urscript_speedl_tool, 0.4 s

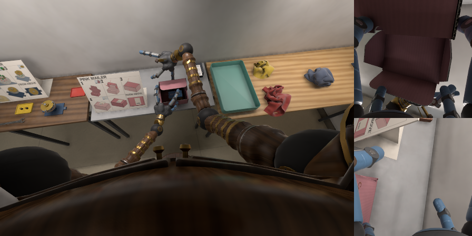R -143 790 689, -69 71 18, 28 3 96, 139, tips 0 -80 179, 146 0 158, 0 79 179, -153 -3 151. L -69 899 530, 22 12 97, -71 70 7, 189, tips 0 104 179, 102 1 180, 0 -105 179, -105 0 179. Base. Camera 1043, 0 93 37, 100 0 0

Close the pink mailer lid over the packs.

speedl(in_tool([0.006, -0.034, -0.019, 0.35, -0.02, -0.34]), a=5) # right
rq_move(73) # right
set_thumb([0.000, 0.000, 0.000]) # right
set_index([0.000, 0.000, 0.000]) # right
set_middle([0.000, 0.000, 0.000]) # right
set_ring([-0.002, 0.004, 0.000]) # right
speedl(in_tool([0.022, -0.008, -0.105, 0.00, -0.02, 0.00]), a=5) # left
rq_move(9) # left
set_thumb([0.000, 0.010, -0.002]) # left
set_index([0.014, -0.003, -0.006]) # left
set_middle([0.000, 0.000, 0.000]) # left
set_ring([0.000, 0.000, 0.000]) # left
set_base([0.000, 0.000, 0.000])
